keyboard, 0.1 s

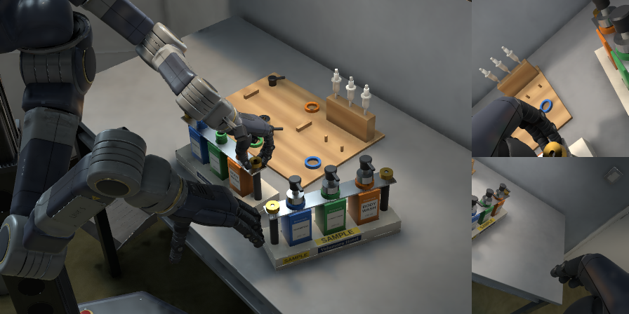R -90 776 763, 0 100 0, 92 0 38, 96, tips 15 -12 123, 21 106 124, 4 106 125, -13 107 122, -28 104 102. L -32 1014 1239, -1 100 0, -83 0 -56, 20, tips 15 -29 124, 24 -64 125, 6 -63 125, -10 -43 56, -22 -42 51. Base. Camera 1160, -5 63 78, 100 7 0

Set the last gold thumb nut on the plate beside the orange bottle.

L> e10 x15
